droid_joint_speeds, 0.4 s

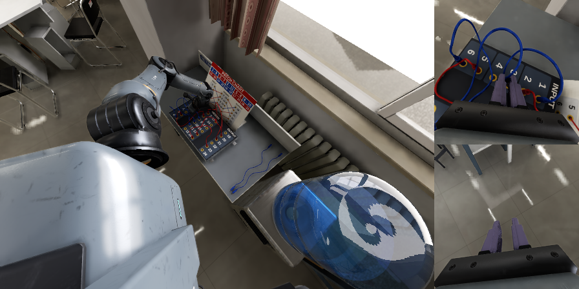R joints -2 3 -116 73 -35 -47 145, -278 33 820, -51 5 -86, -2 100 7, 24. L joints 12 67 -58 63 -61 -38 32, 156 707 883, -40 50 -76, 78 62 0, 10. Torso joints 639. Base. Head 74 69. Camera 175 54 1746, 10 35 -93, 96 -27 0

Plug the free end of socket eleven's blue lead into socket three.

[0.00, 0.00, 0.00, 0.00, 0.00, 0.00, 0.00, 0.75, 0.07, -0.04, 0.02, -0.04, -0.06, -0.04, -0.01, 1.00, 0.000, 0.000, 0.000, 0.000, 0.00, 0.00]
